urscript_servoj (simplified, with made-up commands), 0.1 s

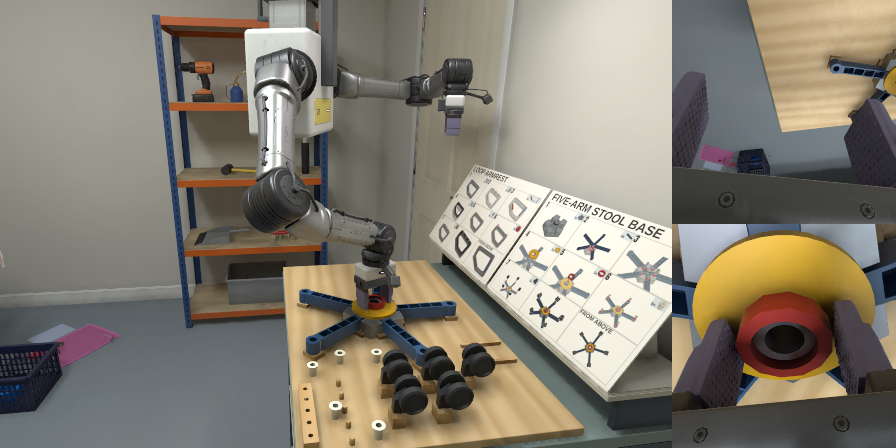R joints 15 52 -66 110 35 -70 -74, 288 -268 905, 0 0 -100, -74 -68 0, 63. L joints 83 36 -77 112 89 -100 75, 470 130 1311, 0 0 -100, 0 -100 0, 94. Torso joints 599. Base. Camera 383 -1243 1406, -19 94 -29, 98 20 1
right: servoj([0.2632, 0.9080, -1.1549, 1.9249, 0.6186, -1.2135, -1.2867])
right: rq_move(85)
left: servoj([1.4571, 0.6355, -1.3472, 1.9625, 1.5449, -1.7495, 1.3144])
left: rq_move(0)
set_torso([0.599])
set_base([0.000, 0.000, 0.0000])

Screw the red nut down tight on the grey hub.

right: rq_move(184)
set_base([0.000, 0.000, 0.0001])
